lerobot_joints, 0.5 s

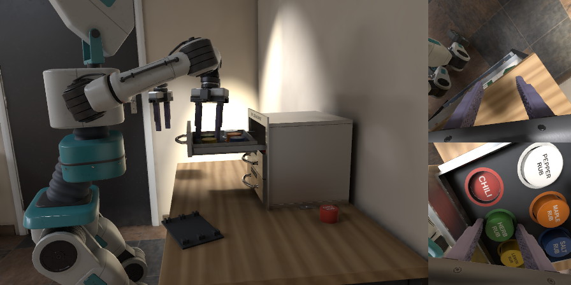R joints 110 17 -98 88 -67 100 23, 422 -76 225, -14 -15 -98, 73 -69 0, 64. L joints 108 79 -90 127 -76 102 6, 330 329 210, 0 0 -100, 70 72 0, 64. Torso joints 292. Base. Camera 110 -1110 417, 30 93 -20, 95 -31 -4
{"right_j1.pos": 109.6, "right_j2.pos": 16.9, "right_j3.pos": -97.5, "right_j4.pos": 87.8, "right_j5.pos": -66.5, "right_j6.pos": 100.0, "right_j7.pos": 23.2, "right_grip.pos": 50, "left_j1.pos": 108.3, "left_j2.pos": 78.7, "left_j3.pos": -90.2, "left_j4.pos": 127.2, "left_j5.pos": -76.2, "left_j6.pos": 101.7, "left_j7.pos": 5.9, "left_grip.pos": 50, "t1.pos": 292.5, "forward.pos": 0.0, "left.pos": 0.0, "turn_left.pos": 0.0}

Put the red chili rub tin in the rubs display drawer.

{"right_j1.pos": 111.7, "right_j2.pos": 16.0, "right_j3.pos": -96.0, "right_j4.pos": 84.3, "right_j5.pos": -64.9, "right_j6.pos": 103.1, "right_j7.pos": 21.6, "right_grip.pos": 54, "left_j1.pos": 108.3, "left_j2.pos": 78.6, "left_j3.pos": -90.2, "left_j4.pos": 127.2, "left_j5.pos": -76.2, "left_j6.pos": 101.7, "left_j7.pos": 5.9, "left_grip.pos": 50, "t1.pos": 292.5, "forward.pos": 0.0, "left.pos": 0.0, "turn_left.pos": 0.0}
